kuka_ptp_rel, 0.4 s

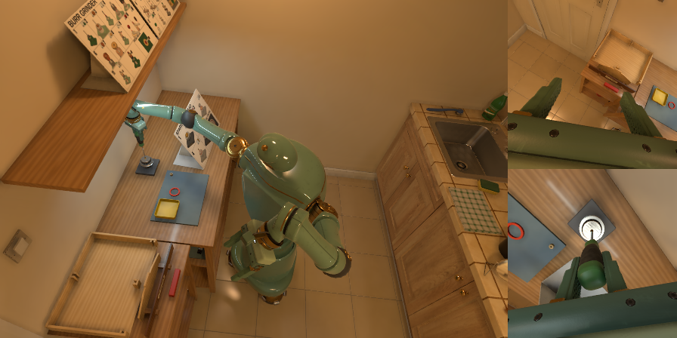R joints 70 87 -41 50 -151 131 -98, 320 -751 1025, 1 0 -100, 18 -98 0, 29. L joints 136 34 -65 69 -128 127 -31, 532 205 1417, 57 -34 -75, -51 -86 0, 85. Torso joints 287. Camera 761 433 2195, -49 -41 -77, -71 70 7

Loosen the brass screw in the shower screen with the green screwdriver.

R: PTP_REL {A1 3.97, A2 -0.38, A3 -1.13, A4 0.18, A5 -4.41, A6 3.64, A7 -34.76}
R: GRIP(0.0)
L: PTP_REL {A1 -0.02, A2 0.33, A3 0.07, A4 0.23, A5 0.07, A6 0.05, A7 -0.05}
